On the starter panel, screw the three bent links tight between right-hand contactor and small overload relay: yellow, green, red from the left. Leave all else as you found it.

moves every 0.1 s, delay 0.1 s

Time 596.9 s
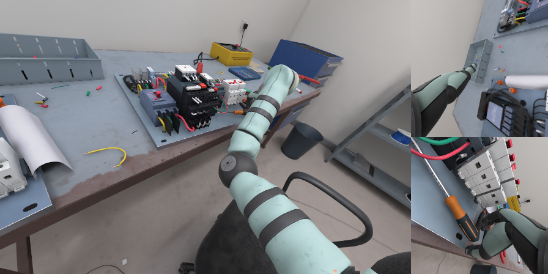C541 R571574380534593510470500595041t513514605i518565605m503570606e541570298 L412523295478596484528491404024t547413563i522379581m504373589e402514220 E472515

Rm500495499
hold
hold
R499485497
R499471496
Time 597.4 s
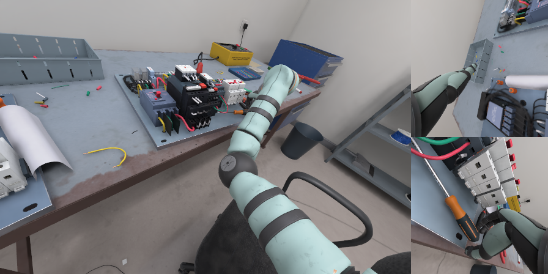C541 R571574380534593510470500595039t512514605i518565605m503565605e540569298 L412523295478596484528491404024t547413563i522379581m504373589e402514220 E472515

R501459494
R503456492
R502470494
hold
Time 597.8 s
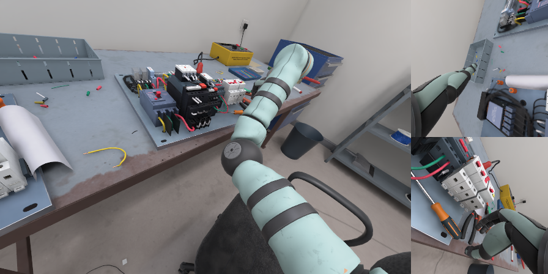C541 R572557378534593511470500595039t512514605i518565605m503565605e540558301 L412523295477596484528491404024t547413563i522379581m504373589e402514220 E472515

hold
hold
hold
hold
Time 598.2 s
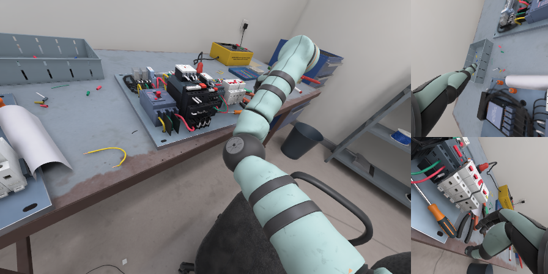C541 R572557378534593510470500596039t512514605i518565605m503565605e540558301 L412523295478596484528491404024t547413563i522379581m504373589e402514220 E472515

Ri500501500m500499500
Rt500494501i499507501m500492497
Rt500486501i497516501m501479483
Rt500479499i496521499m501473467
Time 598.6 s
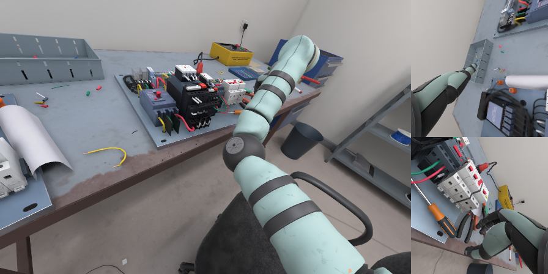C541 R572557378534593510470500595043t512508605i517572606m504555600e540558301 L412523295478596484528491404024t547413563i522379581m504373589e402514220 E472515

Rt500481498i496517498m501482467
Rm500492475
Rm501499489
Rm501500494
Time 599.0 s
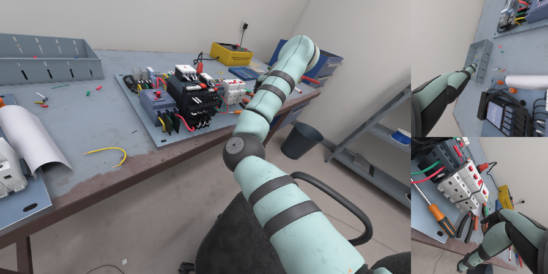C541 R572557378534593510470500595060t512490603i513587604m505537565e540558301 L412523295478596484528491404024t547413563i522379581m504373589e402514220 E472515

hold
hold
Re509507502
Re520515504
R501498499e527518504
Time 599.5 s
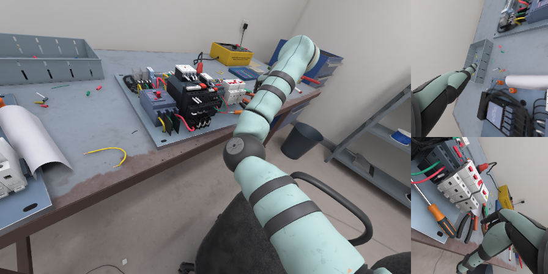C541 R572556378534593510470500596060t512489603i513587604m506537563e543561301 L412523295478596484528491404024t547413563i522379581m504373589e402514220 E472515

Re530516504
Re532514503
Re534511501
Re535508500
